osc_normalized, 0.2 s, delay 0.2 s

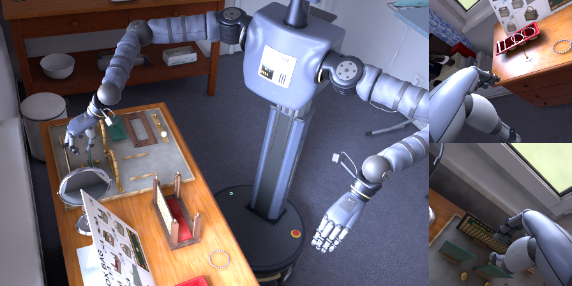R 649 -384 159, 0 0 -100, 86 -51 0, 22, tips 15 28 124, 23 65 126, 6 65 125, -10 40 66, -21 39 60. L 460 419 223, 0 0 -100, -99 17 0, 96, tips 15 12 123, 21 -106 124, 4 -106 125, -13 -107 122, -28 -104 102. Base. Camera 1311 552 1202, -63 -40 -67, -60 79 9

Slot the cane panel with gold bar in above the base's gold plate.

[0.065, -0.042, -0.038, 0.000, 0.000, 0.000, 0.54, 0.000, 0.000, 0.000, 0.000, 0.000, 0.000, 0.000, 0.000, 0.000, 0.000, 0.000, 0.000, 0.000, 0.000, 0.000, 0.000, 0.000, 0.000, 0.000, 0.000, 0.000, -1.00, 0.000, 0.000, 0.000, 0.000, 0.000, 0.000, 0.000, 0.000, 0.000, 0.000, 0.000, 0.000, 0.000, 0.000, 0.000, 0.000, 0.000, 0.000]
